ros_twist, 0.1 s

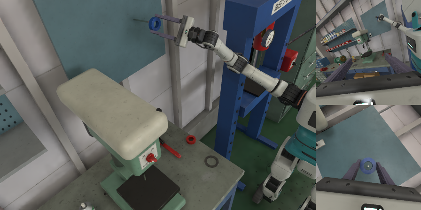R 434 -787 1620, 38 -91 18, -62 -10 78, 61. L 362 350 1336, 37 -93 -7, -91 -35 -23, 128. Camera 1128 3 2107, -46 -56 -69, -71 70 -10

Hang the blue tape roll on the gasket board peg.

right_twist: {linear: {x: 0.014, y: -0.056, z: -0.007}, angular: {x: 0.09, y: 0.04, z: -0.17}}
right_gripper: {position: 0.051}
left_twist: {linear: {x: 0.000, y: 0.000, z: 0.000}, angular: {x: 0.00, y: 0.00, z: 0.00}}
left_gripper: {position: 0.128}
